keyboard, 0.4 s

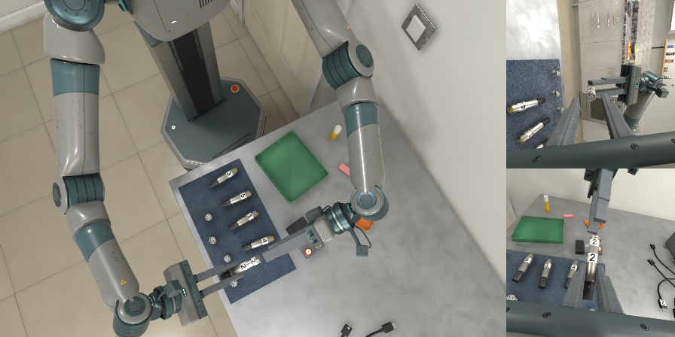R -48 857 -34, 76 57 31, 42 -6 -91, 19. L 42 818 10, -81 43 -39, -33 -90 -30, 40. Camera 1906, 0 97 26, 100 0 0

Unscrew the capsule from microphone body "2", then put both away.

R> f1 x19 L> a24 f12 s13 x7
